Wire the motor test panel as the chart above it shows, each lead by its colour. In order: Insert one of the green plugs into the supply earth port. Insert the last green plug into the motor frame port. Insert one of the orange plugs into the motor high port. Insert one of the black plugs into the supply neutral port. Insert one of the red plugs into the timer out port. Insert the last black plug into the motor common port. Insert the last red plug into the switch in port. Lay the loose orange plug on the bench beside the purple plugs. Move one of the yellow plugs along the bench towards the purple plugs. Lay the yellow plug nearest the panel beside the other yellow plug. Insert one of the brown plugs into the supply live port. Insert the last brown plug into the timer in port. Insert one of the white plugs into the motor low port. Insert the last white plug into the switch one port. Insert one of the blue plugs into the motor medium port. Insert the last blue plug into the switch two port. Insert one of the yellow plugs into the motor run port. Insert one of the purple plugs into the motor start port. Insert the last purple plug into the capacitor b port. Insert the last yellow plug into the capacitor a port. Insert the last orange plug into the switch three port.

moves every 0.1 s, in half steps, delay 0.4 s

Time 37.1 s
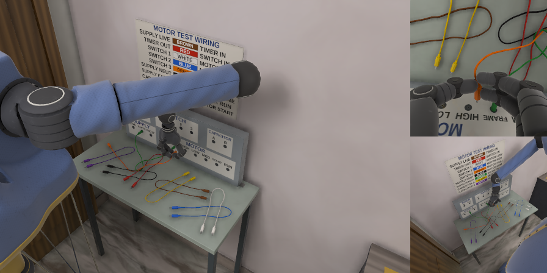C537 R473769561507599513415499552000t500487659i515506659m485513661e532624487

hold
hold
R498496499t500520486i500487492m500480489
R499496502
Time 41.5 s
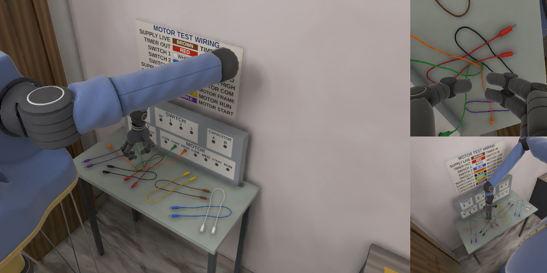C537 R423769562489599507422496438022t500478658i515521660m485521660e511622519

R435544506497456501500e440550546
R459558503498472499500e465568522
R483554500500488500500
R496538499
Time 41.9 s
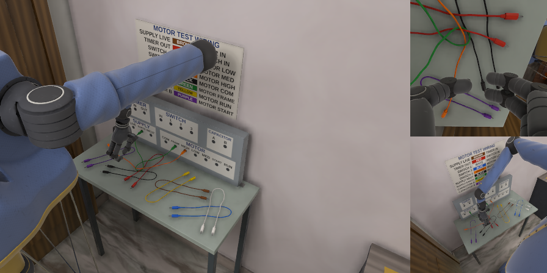C537 R402774565488599496464492407022t500478658i515521660m485521660e492625536

R497520498
hold
hold
hold
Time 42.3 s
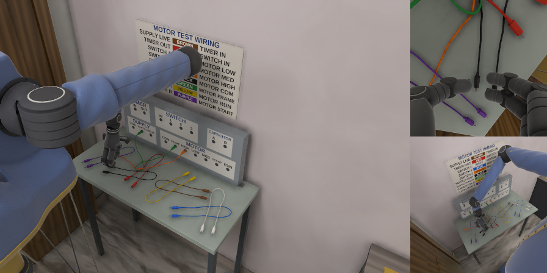C537 R395785565489599493481491402022t500478658i515521660m485521660e486636540

R500498500
hold
R500498500
R500498500
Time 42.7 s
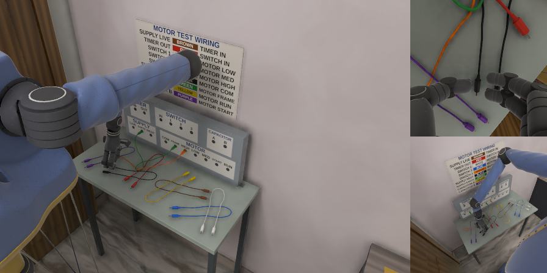C537 R395787565489599493481491402022t500478658i515521660m485521660e486637540

hold
R498498499
hold
hold
